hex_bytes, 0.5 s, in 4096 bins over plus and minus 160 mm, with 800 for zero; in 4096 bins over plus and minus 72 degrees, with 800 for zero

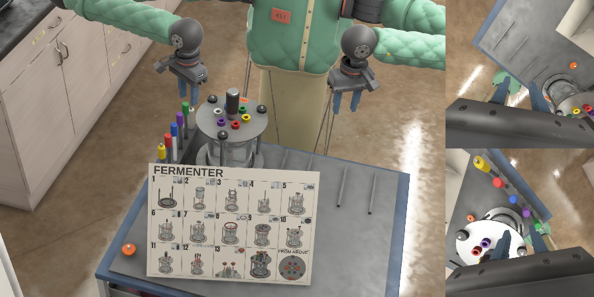R -73 1058 1348, 1 100 0, -68 0 73, 38. L 356 1015 1260, 0 100 0, -97 0 -22, 40. Base. Camera 1304, 2 68 73, 100 -2 0

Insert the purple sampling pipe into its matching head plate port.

8AF907953804803800A767FE8027FF800800800A36800800800
